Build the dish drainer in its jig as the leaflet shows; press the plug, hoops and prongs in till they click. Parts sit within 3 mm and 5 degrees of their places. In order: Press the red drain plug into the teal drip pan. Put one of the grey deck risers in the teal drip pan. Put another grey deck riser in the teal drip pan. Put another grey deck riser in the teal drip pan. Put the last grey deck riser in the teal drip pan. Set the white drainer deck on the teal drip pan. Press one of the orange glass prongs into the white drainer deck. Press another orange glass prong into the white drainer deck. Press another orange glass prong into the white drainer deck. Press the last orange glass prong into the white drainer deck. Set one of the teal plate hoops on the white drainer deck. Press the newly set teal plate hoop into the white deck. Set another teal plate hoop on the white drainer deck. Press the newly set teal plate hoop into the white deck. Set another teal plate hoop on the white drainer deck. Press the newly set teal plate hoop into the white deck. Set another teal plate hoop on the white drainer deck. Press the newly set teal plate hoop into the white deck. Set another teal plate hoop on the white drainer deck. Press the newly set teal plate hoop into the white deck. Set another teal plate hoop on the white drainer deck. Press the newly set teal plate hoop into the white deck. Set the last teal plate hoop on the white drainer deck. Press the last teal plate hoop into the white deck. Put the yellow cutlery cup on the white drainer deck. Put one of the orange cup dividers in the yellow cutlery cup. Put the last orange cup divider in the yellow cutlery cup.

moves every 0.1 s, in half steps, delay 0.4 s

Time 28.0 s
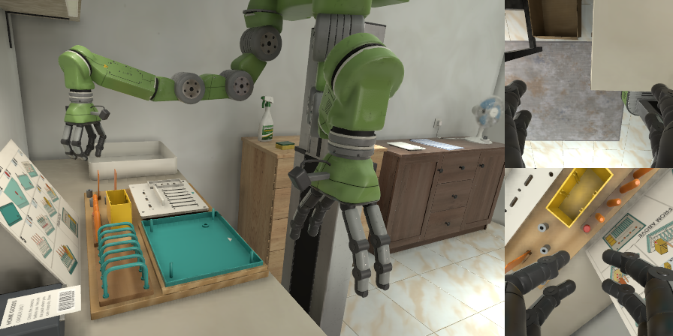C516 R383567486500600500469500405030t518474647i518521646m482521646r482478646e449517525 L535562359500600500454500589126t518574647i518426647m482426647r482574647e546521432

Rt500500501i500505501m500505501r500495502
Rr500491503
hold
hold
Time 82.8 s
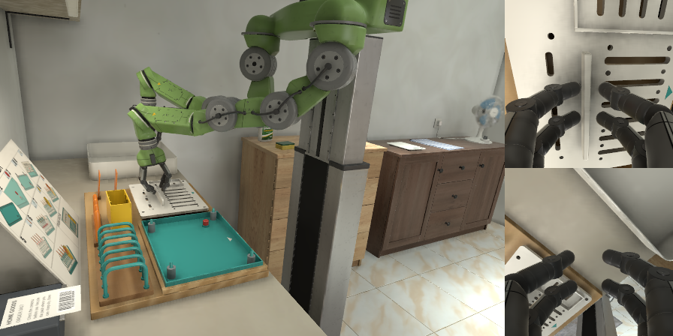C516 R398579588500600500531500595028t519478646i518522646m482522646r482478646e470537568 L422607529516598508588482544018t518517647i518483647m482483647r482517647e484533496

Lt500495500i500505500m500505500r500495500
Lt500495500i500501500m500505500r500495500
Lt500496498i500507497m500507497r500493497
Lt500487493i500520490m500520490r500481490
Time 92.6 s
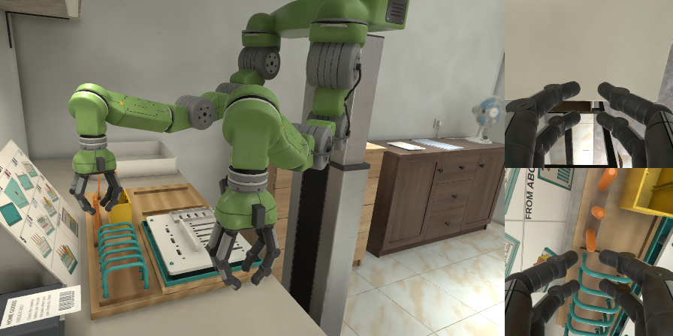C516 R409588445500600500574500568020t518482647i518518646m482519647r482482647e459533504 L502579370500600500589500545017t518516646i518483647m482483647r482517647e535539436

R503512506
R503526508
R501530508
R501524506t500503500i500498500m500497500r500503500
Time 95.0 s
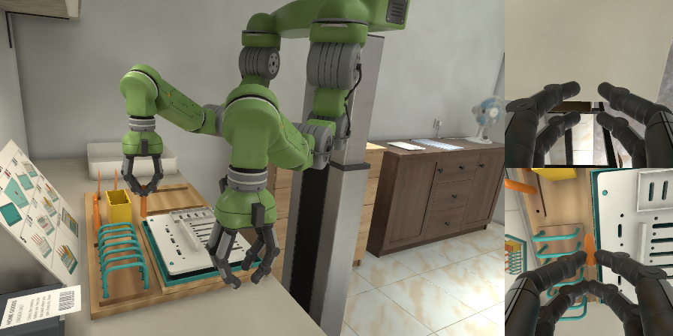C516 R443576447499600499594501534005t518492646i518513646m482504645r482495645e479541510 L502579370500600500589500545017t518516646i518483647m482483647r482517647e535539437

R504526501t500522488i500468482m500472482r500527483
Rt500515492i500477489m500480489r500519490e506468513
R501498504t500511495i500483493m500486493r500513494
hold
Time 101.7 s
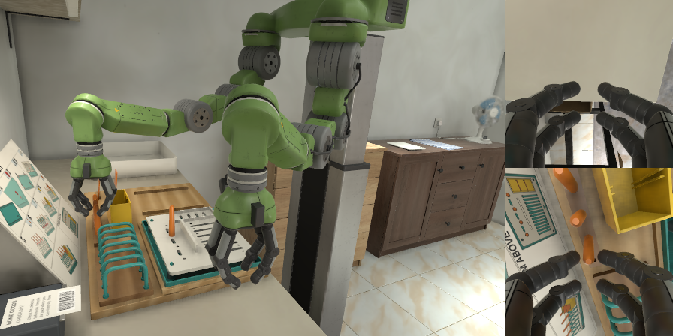C516 R402595454500600500598500522014t518486646i518516646m482514647r482485646e457537509 L502579370500600500589500545017t518516646i518483647m482483647r482517647e535539437

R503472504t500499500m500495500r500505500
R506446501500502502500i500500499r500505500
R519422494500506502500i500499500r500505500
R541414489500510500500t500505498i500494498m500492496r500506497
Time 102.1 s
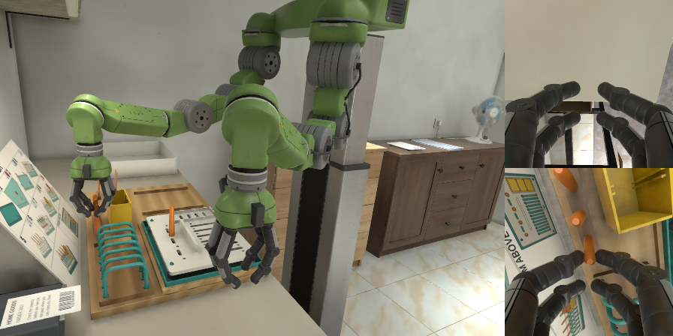C516 R402595454500600500598500522009t518489647i518514647m482509647r482489646e457537509 L502579370500600500589500545017t518516646i518483647m482483647r482517647e535539437

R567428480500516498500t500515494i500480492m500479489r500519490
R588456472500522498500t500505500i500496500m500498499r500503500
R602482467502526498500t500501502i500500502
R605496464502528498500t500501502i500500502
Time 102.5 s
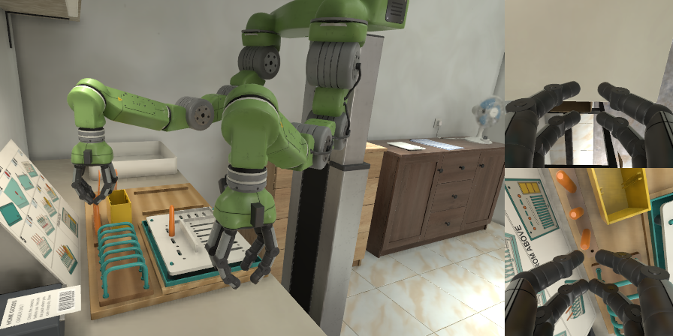C516 R406581453499600500598501518008t518489647i518513646m482506647r482493647e459534508 L502579370500600500589500545017t518516646i518483647m482483647r482517647e535539437

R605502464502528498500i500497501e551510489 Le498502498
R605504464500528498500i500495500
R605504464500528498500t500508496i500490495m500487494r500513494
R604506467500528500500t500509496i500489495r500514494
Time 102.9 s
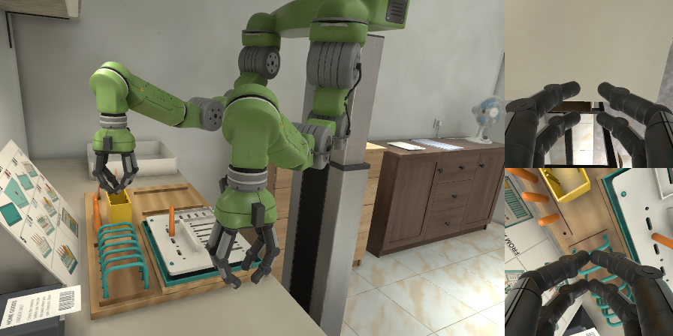C516 R423576447499600500600501503000t518494647i518509646m482506647r482493648e466535507 L502579370500600500589500545017t518516646i518483647m482483647r482517647e535539437

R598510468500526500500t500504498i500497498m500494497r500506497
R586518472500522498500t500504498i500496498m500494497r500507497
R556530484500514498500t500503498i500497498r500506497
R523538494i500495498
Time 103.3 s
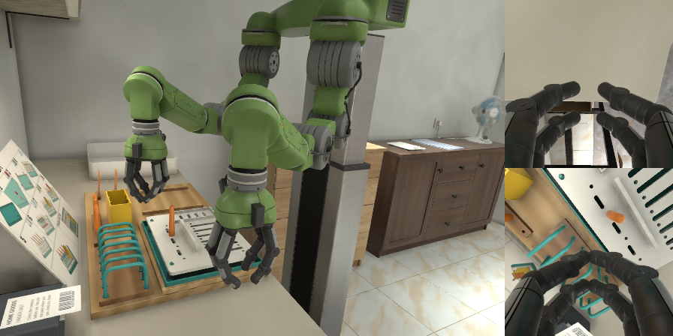C516 R445577439499600500598501482000t518495647i518507647m482506647r482494647e477538505 L502579370500600500589500545017t518516646i518483647m482483647r482517647e535539437

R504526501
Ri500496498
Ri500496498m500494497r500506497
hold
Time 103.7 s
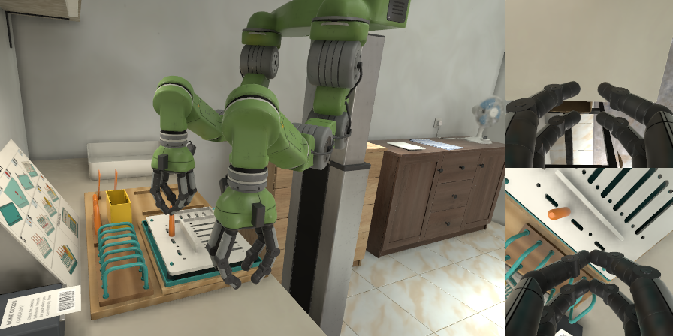C516 R460583433499600500595501469000t518495646i518508646m482506647r482494647e486544503 L502579370500600500589500545017t518516646i518483647m482483647r482517647e535539437

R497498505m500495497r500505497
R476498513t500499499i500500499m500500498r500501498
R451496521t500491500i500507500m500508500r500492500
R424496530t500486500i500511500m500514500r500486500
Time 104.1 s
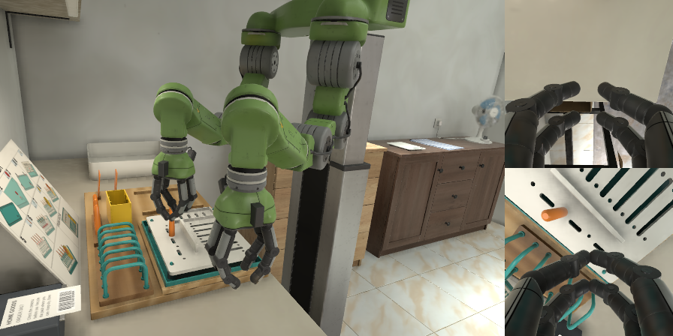C516 R460584434500600500595500469000t518495646i518508646m482506647r482494647e486544503 L502579371500600500589500545017t518516646i518483647m482483647r482517647e535539437

R405494536i500510501
R397494539
R398492541m500503500r500497500
R398492541
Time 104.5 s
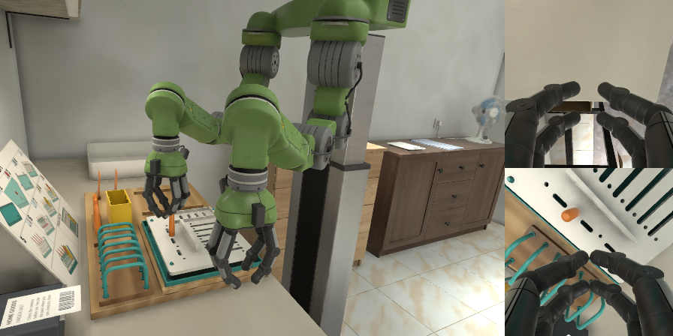C516 R453584436500600500595500469004t518490646i518511646m482510646r482490646e483544504 L502579370500600500589500545017t518516646i518483647m482483647r482517647e535539437

R400492541m500499500r500501500
R397494539
R399494539t500501500
R403502538
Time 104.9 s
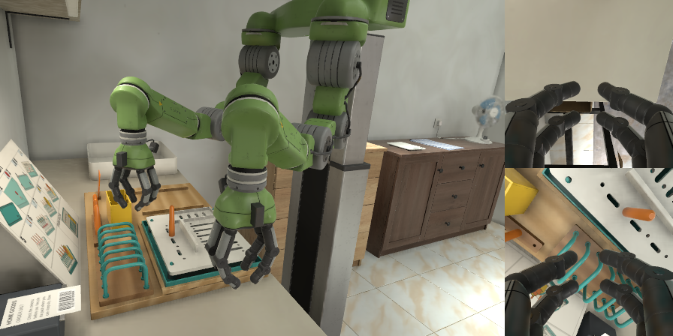C516 R429583444500600500595500470021t518481646i518519647m482520646r482480646e471541506 L502579370500600500589500545017t518516646i518483647m482483647r482517647e535539437

R415510534
R447524522
R480534512
R499526504
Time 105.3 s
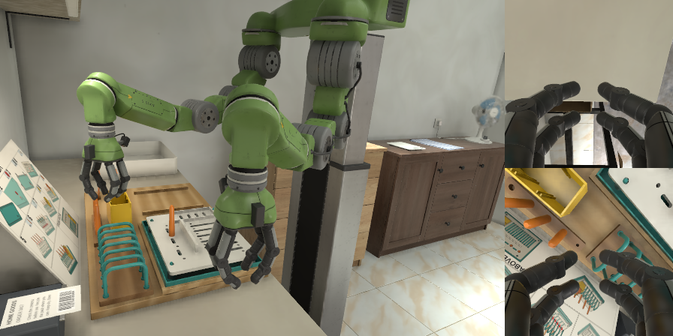C516 R410582451500600500595500470021t518481646i518519647m482519646r482481646e462537507 L502579370500600500589500545017t518516646i518483647m482483647r482517647e535539437

hold
hold
R503500504
hold
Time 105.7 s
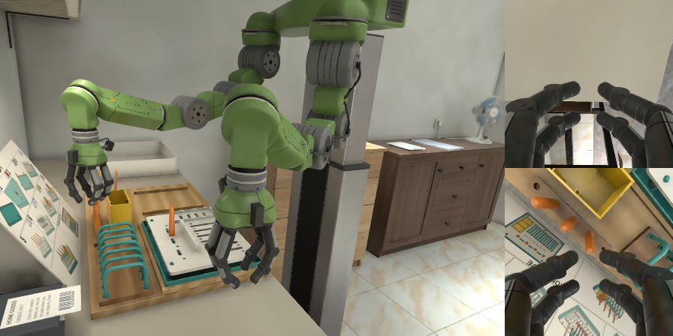C516 R400588455500600500595500470021t518482646i518519647m482519646r482481646e455534508 L502579370500600500589500545017t518516646i518483647m482483647r482517647e535539437

hold
R503512504
R502526502
R502532502
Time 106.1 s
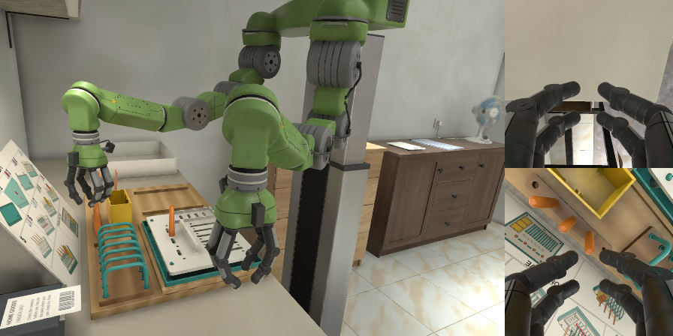C516 R400588454500600500595500469021t518482646i518519647m482519646r482481646e455535508 L502579370500600500589500545017t518516646i518483647m482483647r482517647e535539437

R500526502
R503518504
R503508504
R501502504
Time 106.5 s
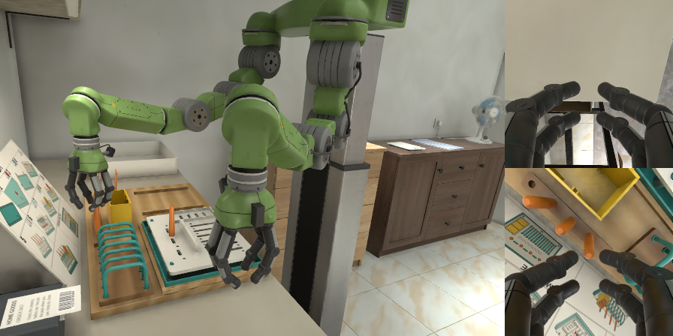C516 R400592454500600500595500469021t518482646i518519647m482519646r482481646e455536509 L502579370500600500589500545017t518516646i518483647m482483647r482517647e535539437

R501500504
hold
Rt500502500i500497500m500498500r500502500
Rt500504500i500495500m500496500r500504500
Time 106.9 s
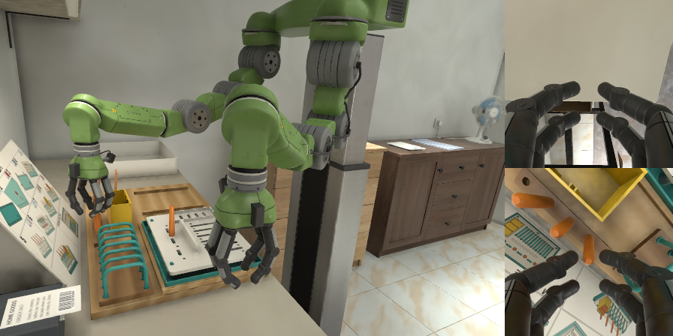C516 R400596454500600500595500469021t518482646i518519647m482519646r482481646e456537509 L502579370500600500589500545017t518516646i518483647m482483647r482517647e535539437

Rr500504500
Rt500504500i500495500m500496500r500504500
Rt500504500i500495500m500496500r500504500
Rt500504500i500495500m500496500r500504500
Rt500499500i500500499m500496500r500504500
Ri500500499m500496500r500505500
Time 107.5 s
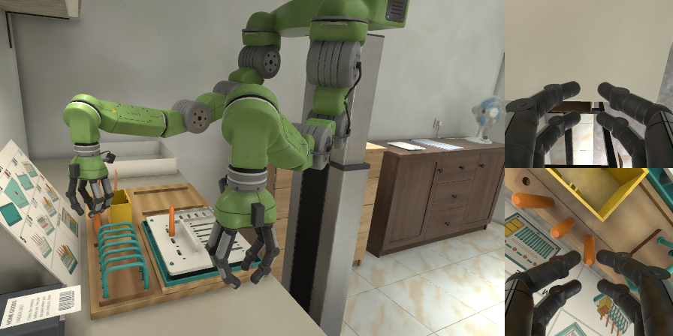C516 R400596454500600500595500469013t518485646i518515647m482516646r482484646e456537509 L502579370500600500589500545017t518516646i518483647m482483647r482517647e535539437

Rm500496500r500505500
Rm500496500r500505500
Rm500496500r500505500
Rm500496500
